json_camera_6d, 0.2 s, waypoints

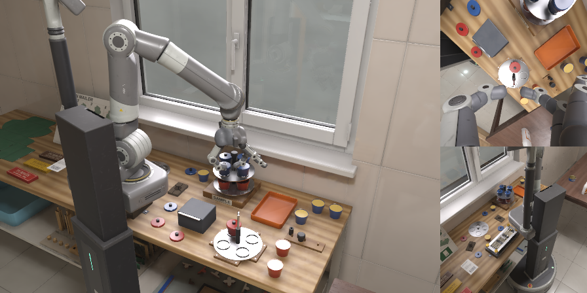R 37 79 1518, 1 88 48, 96 -14 25, 24, tips 0 -25 158, 30 122 160, 0 22 160, -30 122 160. Base. Camera 1098, 0 -88 -48
{"arm": {"position": [0.037, 0.079, 1.518], "rotation": [-0.289, -0.454, 0.843, 0.957, -0.144, 0.250], "gripper": 0.024, "thumb": [0.000, -0.025, 0.158], "index": [0.030, 0.122, 0.160], "middle": [0.000, 0.022, 0.160], "ring": [-0.030, 0.122, 0.160]}, "base": [0.000, 0.000, 0.000]}

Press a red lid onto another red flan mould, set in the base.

{"arm": {"position": [0.007, 0.043, 1.537], "rotation": [-0.305, -0.453, 0.838, 0.952, -0.141, 0.271], "gripper": 0.024, "thumb": [0.000, -0.025, 0.158], "index": [0.030, 0.126, 0.156], "middle": [0.000, 0.022, 0.160], "ring": [-0.030, 0.126, 0.156]}, "base": [0.000, 0.000, 0.000]}
